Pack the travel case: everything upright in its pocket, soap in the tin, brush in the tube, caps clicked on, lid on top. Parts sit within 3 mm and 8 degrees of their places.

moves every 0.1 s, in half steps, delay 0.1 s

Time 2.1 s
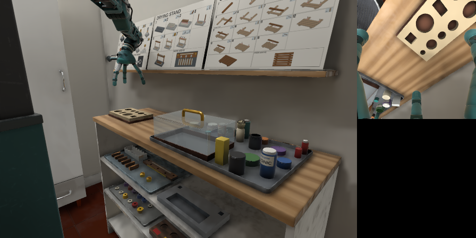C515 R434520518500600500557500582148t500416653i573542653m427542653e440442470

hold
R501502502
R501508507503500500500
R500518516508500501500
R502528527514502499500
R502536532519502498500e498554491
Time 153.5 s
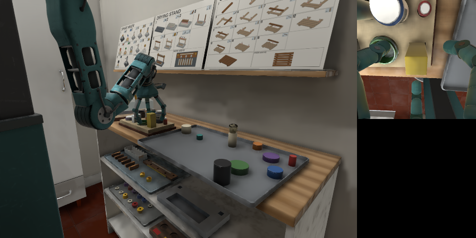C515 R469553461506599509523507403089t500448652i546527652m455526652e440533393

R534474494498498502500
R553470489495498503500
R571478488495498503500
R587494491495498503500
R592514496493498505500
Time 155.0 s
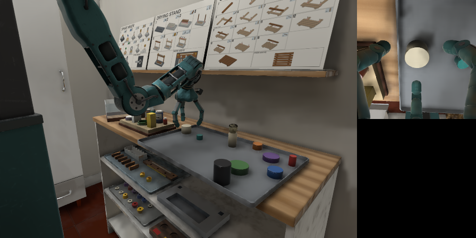C515 R508558458500600501525501403089t500448652i546527652m455526652e463526405

R500504500498500500500t500506500i495497500m505497500
R500510498t500511500i490494500m510494500
R500514498t500512500i489494500m511494500
R498514498t500512500i490494500m510494500
R498512500t500512500i490494500m510494500
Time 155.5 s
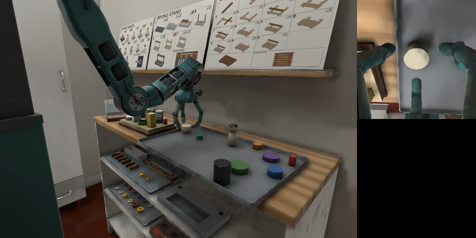C515 R508560458500600500525500403068t500459653i537521652m464521652e462526405

R500510500t500512500i490494500m510494500
Rt500511500i490494500m510494500
Rt500505500i492495500m504498500
R500500500t500504500i496498500m504498500
Rt500506498i494496498m507496498
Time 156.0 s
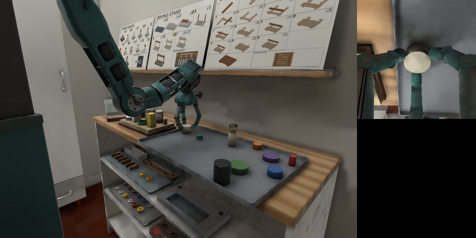C515 R508562458500600500525500403039t500474652i525514652m476514652e462526405

Rt500516493i482489491m519489491
Rt500518492i478487489m522487489
R494492499t500516493i480489490m520489490
R486476498m519489491
R476456496502502498500t500515494i481489491m518489491
R464436496503504496500
R455426500505504497500
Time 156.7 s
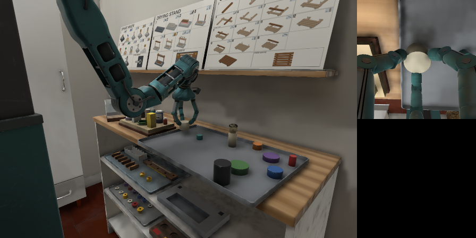C515 R504554457502600501523501403038t500474652i524514652m477514652e460527404

R454422508504504499500t500517492i479488489m521488489
R450426520502504498500t500519492i477486488m523487488
R443436533502504500500
R434452541500504502500t500519491i476486487m523486487
R421468547499502504500
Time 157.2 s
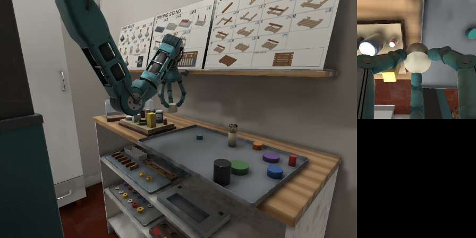C515 R490537463503600504520503402037t500475652i524514652m477513652e459526410

R411484545497500504500
R407494542497496504500
R407504534495494503500
R412512525495494503500
R428520516498494502500t500520491i475485486m524486487
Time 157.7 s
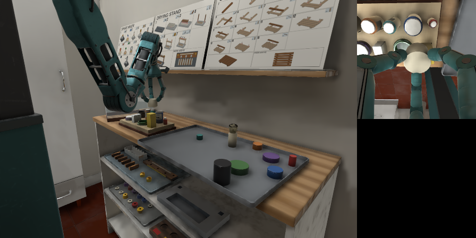C515 R466536473501600500522500403037t500475652i524514652m477513652e450526415

R450522509498494502500
R471518503
hold
hold
hold
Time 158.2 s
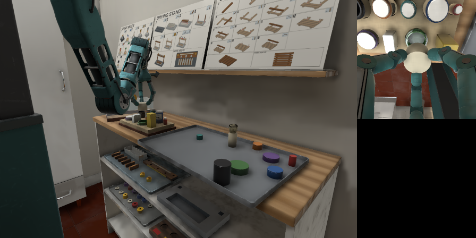C515 R459539474500600499525499403037t500475652i524514652m477513652e446527414

hold
R498528502504500501500
R498556502506500499500
R498566500
R500556498
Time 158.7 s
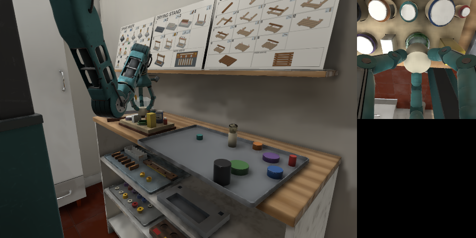C515 R459548475500600502525502403037t500475652i524514652m477513652e444530407

R500540500
R500526500
R500524500
R500528500
R500522500
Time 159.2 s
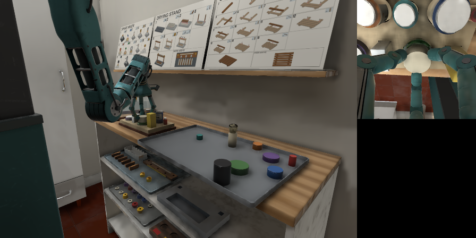C515 R459557475500600502525502403037t500475652i524514652m477513652e442531403

R500512500
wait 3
Rt500510497i487492495m513493495
Rt500501500i499500500m501500500
Rt500499500i501500500m499500500
Rt500499500i501501500m499501500
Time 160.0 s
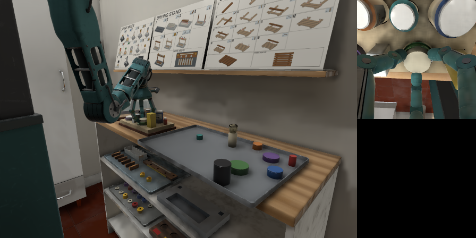C515 R459558475500600502525502403040t500473653i526515653m475514652e441531402

Rt500498499i501501499m499501499
Rt500498499i502501499m498501499
Rt500494500i504502500m496502500
hold
Ri502501501
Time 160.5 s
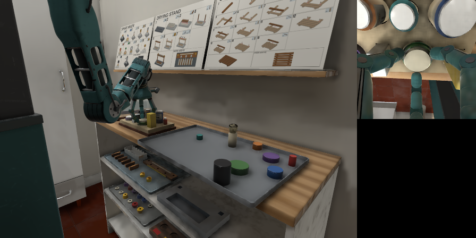C515 R459558475500600502525502403049t500467652i529517652m472516652e441531402

hold
R500496498
R503492494
R503484494
R500476498
R500466500
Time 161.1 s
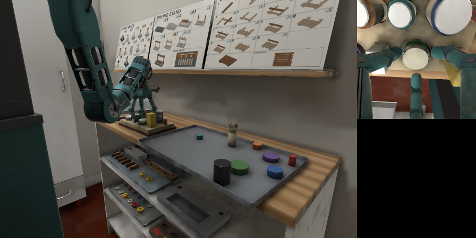C515 R459556474500600502525502403051t500466652i530517653m471517652e442531403

R500460500
R511458504500504500500
R530464511500512500500
R552470507500522500500
R570474492500530500500
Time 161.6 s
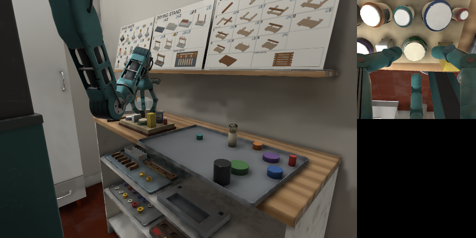C515 R463546475500600502520502402051t500466652i530517653m471517652e446529409

R583478470500534500500
R590482453500534500500
R590488441498534500500
R590490437498536500500
R586494436498536500500
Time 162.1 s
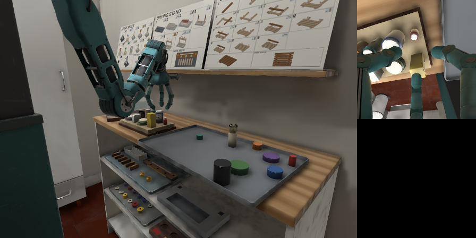C515 R485542465500600502489502401051t500466652i530517653m471517652e453528407

R587496434498534500500
R585498434498534500500
R585498432500534500500
R585500432500534500500
R587500432498534498500
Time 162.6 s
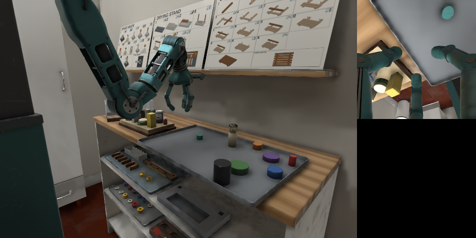C515 R507541448500600502459502409051t500466652i530517653m471517652e461527402

R587502434498536498500
R585504434498536500500
R586506436498534500500
R586510436498534500500
R586512440498532500500
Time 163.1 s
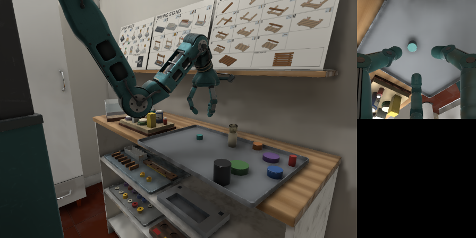C515 R530542430500600501433501426051t500466652i530517653m471517652e471524398

R583516446498530500500
R570516460498524498500
R552514471498518498500
R531508485500510498500
R513504494
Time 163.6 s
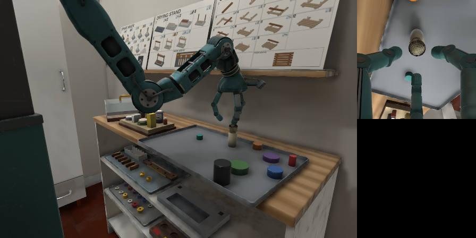C515 R548546419499600500418499442051t500466652i530517653m471517652e478521395

hold
hold
hold
R500500500
R500510500500502500500t500505500i495497500m504498500
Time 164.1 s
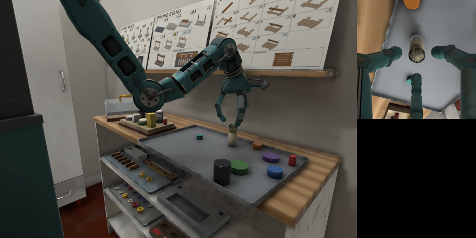C515 R548546419500600500418500443051t500466652i530517653m471517652e478521395

R498528500
R498540500t500505500i495497500
R498542500t500505500i495497500m504498500
R500536500t500505500i495497500m504498500
R500528500t500505500i495497500
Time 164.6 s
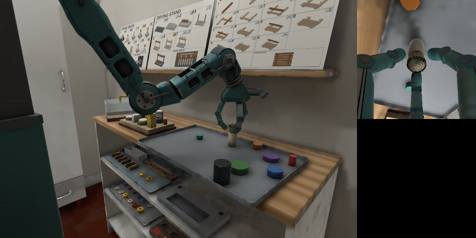C515 R548555419500600500417500444037t500474652i523513653m476514652e475523394

R500516500t500505500i495497500m504498500
Rt500505500i495497500m504498500
Rt500505500i495497500
R500500500t500501500i499499500m504498501
Rm504498500
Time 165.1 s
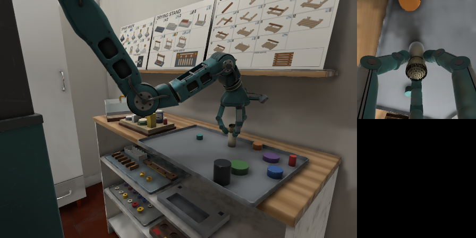C515 R548557419500600500417500444025t500480653i518510653m481511652e474523394

Rt500499500i500500499m504498500
Rt500508497i490494495m506496496
Ri490494496
Rm505497497
Ri493496497
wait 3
Ri494495497
R493494505i494495497
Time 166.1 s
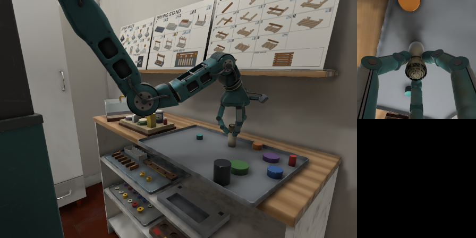C515 R548557419500600500417500444021t500481652i516509652m483510651e474523394

R484480511500496500500i494495497
R470462521500490500500
R456442531500486500500i494496497m506496497
R442436539500482500500t500506498i493495497m507495497
R435438545500480500500t500506497i492494496m508495496
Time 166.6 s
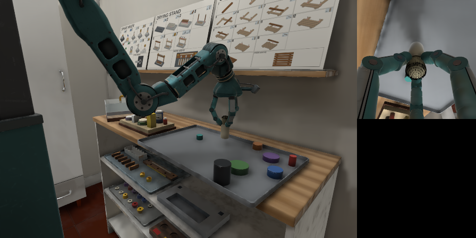C515 R540546425501600500423501436018t500483652i514508652m484509651e472524396

R432448551500478500500t500507497i491494496m509494496
R431456555500478500500t500508496i490493495m510493495
R431466557500476502500t500509496i489493494m511493494
R429472558500476502500i488492493m512492493
R428476560502474500500t500510495i488492492m513491492
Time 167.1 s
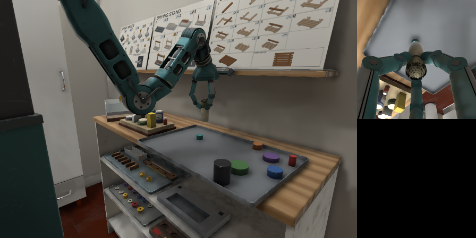C515 R522535439501600500438501422018t500483651i514508652m484509651e469524403

R430480563502474500500t500511495i486491492m514491492
R432482565500474500500t500512494i486491491m515490491
R432486565500474500500i484490491m516490491
R432488565500474500500t500513494i483490490m517489490
R432490565500474502500t500514493i482489489m518488489
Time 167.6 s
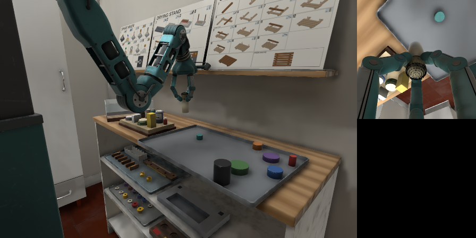C515 R504531455502600501458501409017t500484651i514508652m484509651e463524410

R433490567500474500500i481488488m519488488
R433492567500474500500t500515492i480488487m520487487
R433494569500474500500t500516491i479487486m521487486
R431494569502476502500t500517491i479487485m522486485
R431496571502476502500i478486485m523485485
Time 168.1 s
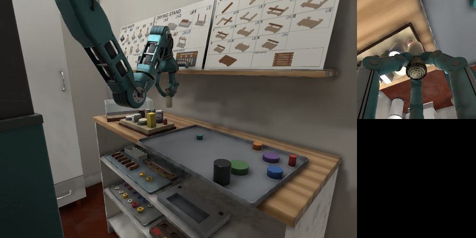C515 R486529473502600500479501402017t500484651i514508652m484509651e458522420

R430496573502474500500t500518490i477486483m524485483
R430498573500474500500i476485483m525484483
R428500573500476500500t500519489i475485482m526484481
R428504573502478500500t500520489i474485481m527483481
R429510571502478502500t500521488i473484480m527483479
